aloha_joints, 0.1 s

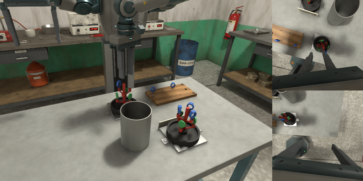R joints 135 71 -118 115 108 -97 42, 471 -441 298, 0 0 -100, 0 -100 0, 128. L joints 104 -1 -105 88 104 -76 115, 549 -128 160, 0 0 -100, 49 -87 0, 42. Torso joints 685. Base. Camera 1206 -316 480, -81 29 -51, 32 95 2
[1.811, -0.017, -1.825, 1.542, 1.818, -1.323, 2.015, 0.33, 2.351, 1.243, -2.064, 2.011, 1.889, -1.701, 0.727, 1.00, 0.685, 0.000, 0.000, 0.000]

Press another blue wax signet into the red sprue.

[1.805, 0.131, -1.849, 1.730, 1.764, -1.297, 1.911, 0.33, 2.352, 1.244, -2.064, 2.011, 1.888, -1.701, 0.727, 1.00, 0.685, 0.000, 0.000, 0.000]
